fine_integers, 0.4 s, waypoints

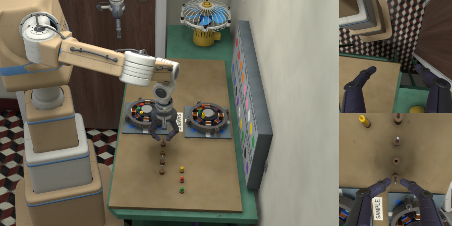R 393 -311 878, 0 0 -100, -96 29 0, 19, tips 0 -18 146, 0 18 146. L 342 272 986, 0 0 -100, 12 99 0, 89, tips 0 53 146, 0 -52 147. Base. Camera 61 -1450 2049, 22 72 -66, 96 -27 3
39333,-31070,87810,-18743,25202,-32,1914,0,-1798,14617,0,1775,14641,34159,27156,98636,1882,31347,-17,8906,0,5324,14640,0,-5242,14693,0,0,0

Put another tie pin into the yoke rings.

39329,-31081,87813,-18741,25203,-31,760,0,-1174,14619,0,1179,14645,34167,27165,98628,1881,31345,-26,8886,0,5423,14617,0,-5207,14696,-3,5,1
